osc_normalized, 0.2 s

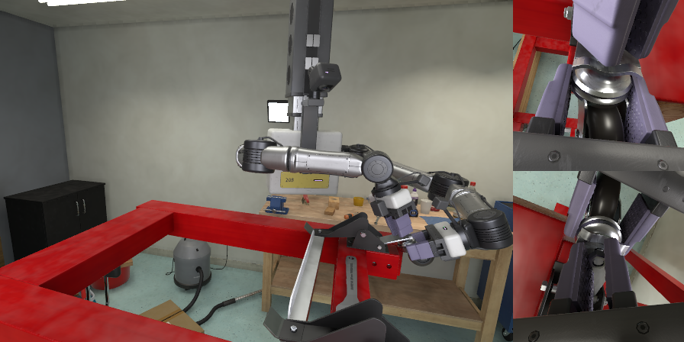R 596 136 1328, 15 40 -91, 95 19 24, 14. L 606 163 1283, -32 -84 -43, -93 36 0, 44. Base. Camera 1257 -275 1607, -98 6 -20, 5 100 3

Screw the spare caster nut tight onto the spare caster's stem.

[0.000, 0.001, 0.000, -0.011, 0.005, -0.004, 0.38, 0.000, 0.000, 0.000, 0.000, 0.000, 0.000, 0.28, 0.000, 0.000, 0.000]
